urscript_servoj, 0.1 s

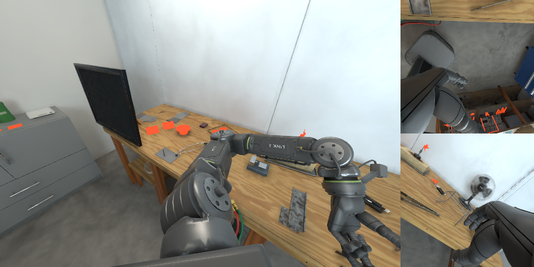R joints 54 65 -46 120 73 -49 11, 522 -180 1021, 26 22 -94, 72 60 35, 46, tips 13 10 105, 18 68 105, 3 69 105, -11 69 102, -23 71 92. L joints 50 64 -37 125 -62 73 -33, 392 112 1069, 0 -100 -5, 10 -5 99, 81, tips 12 10 103, 20 -89 104, 5 -89 105, -8 -34 56, -18 -33 50. Torso joints 690. Base. Head 83 33. Camera 64 89 1381, 10 83 -54, 99 -12 0
servoj([0.9426, 1.1290, -0.8095, 2.0922, 1.2696, -0.8604, 0.1875]) # right
rq_move(109) # right
set_thumb([0.013, 0.010, 0.105]) # right
set_index([0.018, 0.068, 0.105]) # right
set_middle([0.003, 0.069, 0.105]) # right
set_ring([-0.011, 0.069, 0.102]) # right
set_little([-0.023, 0.071, 0.092]) # right
servoj([0.8676, 1.1246, -0.6446, 2.1901, -1.0874, 1.2772, -0.5830]) # left
rq_move(0) # left
set_thumb([0.012, 0.010, 0.103]) # left
set_index([0.020, -0.089, 0.104]) # left
set_middle([0.005, -0.089, 0.105]) # left
set_ring([-0.008, -0.034, 0.056]) # left
set_little([-0.018, -0.033, 0.050]) # left
set_torso([0.690])
set_base([0.000, 0.000, 0.0000])
set_head([1.4504, 0.5748])

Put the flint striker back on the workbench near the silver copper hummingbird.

set_thumb([0.012, 0.009, 0.104]) # right
set_middle([0.003, 0.069, 0.106]) # right
set_ring([-0.010, 0.069, 0.102]) # right
servoj([0.8650, 1.1508, -0.6418, 2.1639, -1.1131, 1.2577, -0.6413]) # left
rq_move(37) # left
set_thumb([0.012, 0.000, 0.104]) # left
set_index([0.020, -0.076, 0.105]) # left
set_middle([0.005, -0.079, 0.105]) # left
set_ring([-0.009, -0.034, 0.056]) # left
set_little([-0.017, -0.033, 0.050]) # left
